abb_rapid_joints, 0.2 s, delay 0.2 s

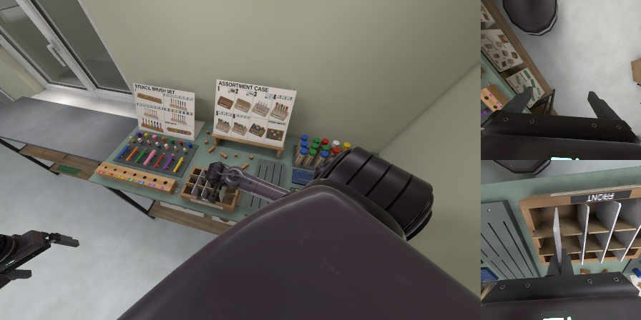R joints -4 21 -20 100 -10 -85 89, 436 -235 916, 17 -25 -95, 83 56 0, 2. L joints 95 54 -113 86 -71 4 122, 510 343 1067, 0 0 -100, 0 100 0, 110. Torso joints 932. Base. Head -41 54. Camera 111 -46 1633, 44 -38 -81, -65 -76 0
T_ROB_R: MoveAbsJ [-4.1,21.0,-20.3,99.9,-9.9,-84.8,89.3], vmax, fine, tool0;
T_ROB_R: g_MoveTo 2.5;
T_ROB_L: MoveAbsJ [95.2,54.5,-113.1,86.3,-71.3,4.3,121.9], vmax, fine, tool0;
T_ROB_L: g_MoveTo 110.0;
Set_torso [931.7];
Set_base [0.0,0.0,0.0];
Set_head [-40.7,54.3];

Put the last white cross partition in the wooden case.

T_ROB_R: MoveAbsJ [-2.7,22.2,-22.8,95.1,-12.0,-80.5,93.6], vmax, fine, tool0;
T_ROB_R: g_MoveTo 0.5;
Set_base [-0.1,0.0,0.0];
